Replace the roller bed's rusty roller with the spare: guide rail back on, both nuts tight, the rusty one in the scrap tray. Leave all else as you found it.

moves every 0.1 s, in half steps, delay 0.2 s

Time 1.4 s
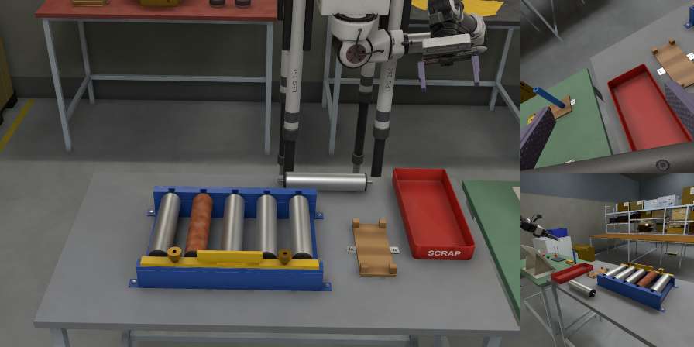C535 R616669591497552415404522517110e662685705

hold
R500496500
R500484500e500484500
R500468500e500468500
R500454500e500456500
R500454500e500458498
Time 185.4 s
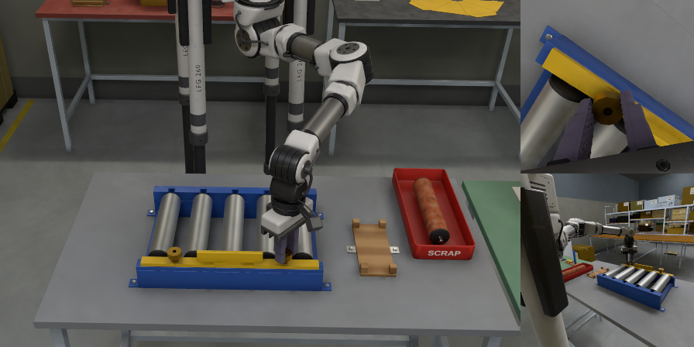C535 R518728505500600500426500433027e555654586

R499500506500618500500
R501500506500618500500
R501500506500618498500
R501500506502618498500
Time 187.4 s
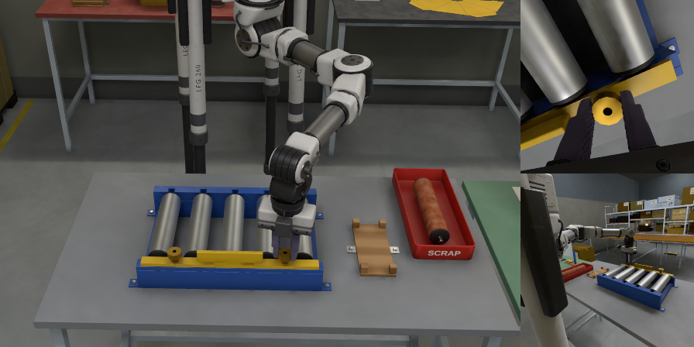C535 R518728506500600501597500474027e556662587

R500500500
hold
hold
R500500500500454500500
R500502500500408500500
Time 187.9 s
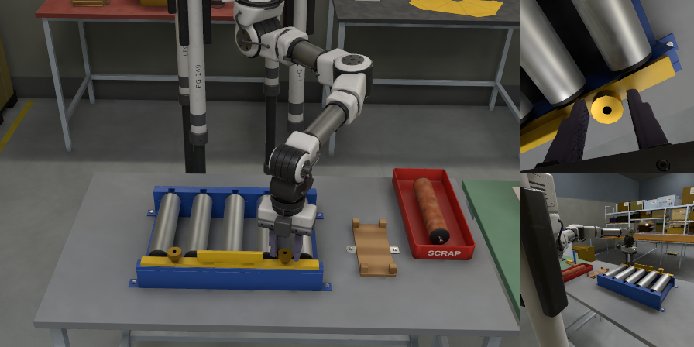C535 R518728506500600500596500473039e556662587

R500502500500388500500
R500500500500386500500
R500500500500384500500
R500500500500384500500
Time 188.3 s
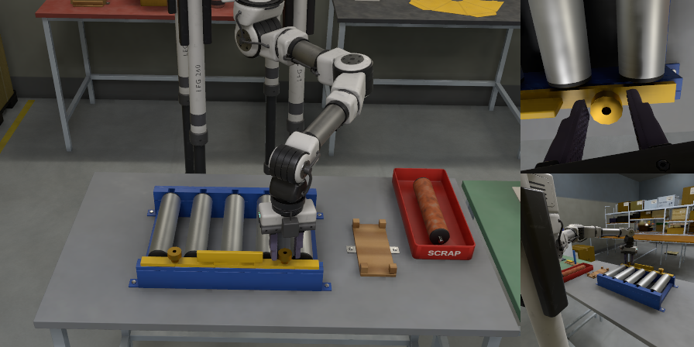C535 R518728506500600500597500525039e556661587

R500500500500386500500
R500500500500386500500
R498500500500386500500
R498500500500386502500
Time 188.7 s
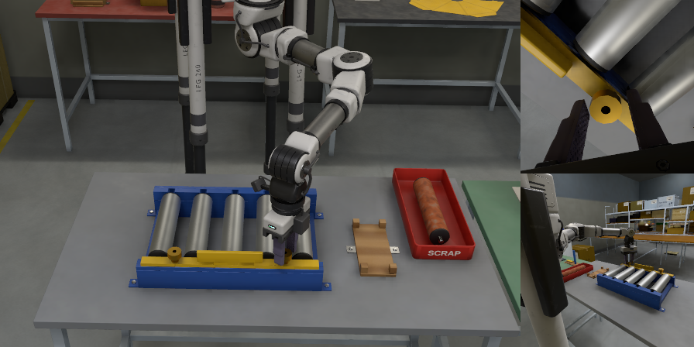C535 R518728506500600500537500593039e556660587

R500500500500386500500
R502500502500384500500
R500500502500384500500
R500500500500386500500
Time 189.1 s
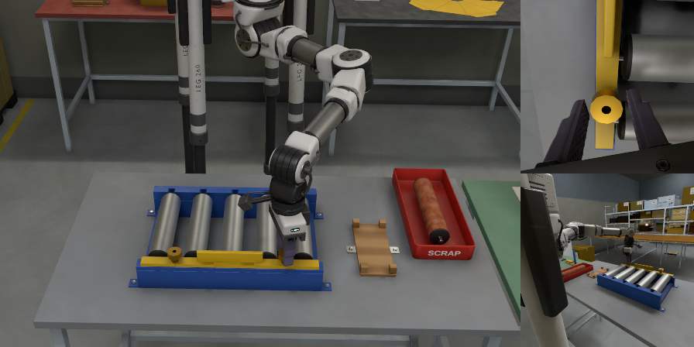C535 R518728506500600500465500594039e556659587

R500500498500386500500e500500500
R500500500500386500500
R500500500500386500500
R500500500500386500500
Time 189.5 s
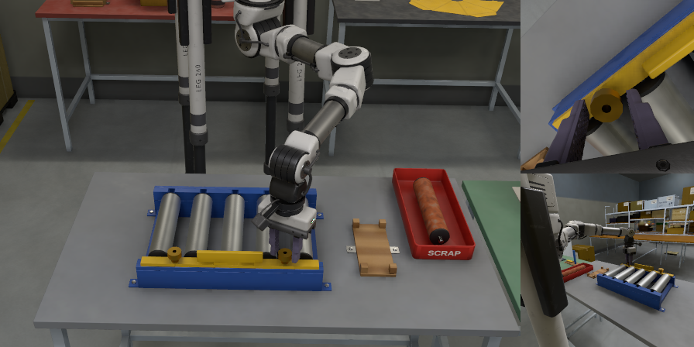C535 R517728506500600500407500537039e555657587

R500500500500384500500
R500500500500384500500
R500500500500386500500
R500500500500386500500
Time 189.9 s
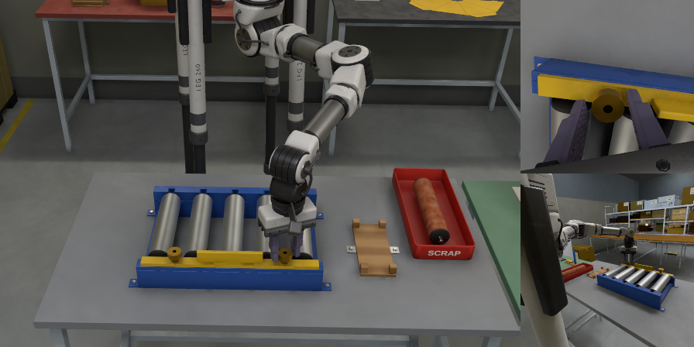C535 R517728506500600500411500455039e555656587

R500500500500386500500
R500500500500386500500
R500500500500386500500
R500500500500392500461
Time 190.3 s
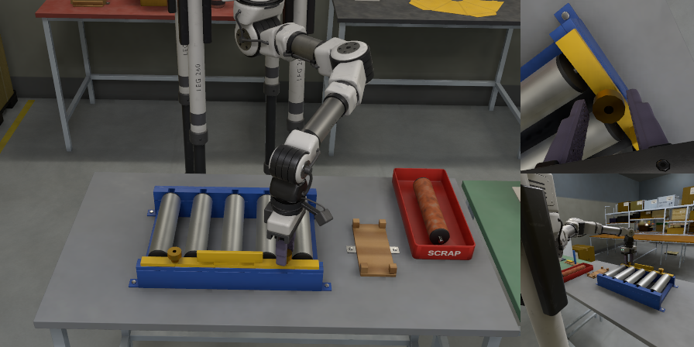C535 R517728506500600500473500404039e555654587

R500498500500432500500
R500500500500474500500
hold
hold
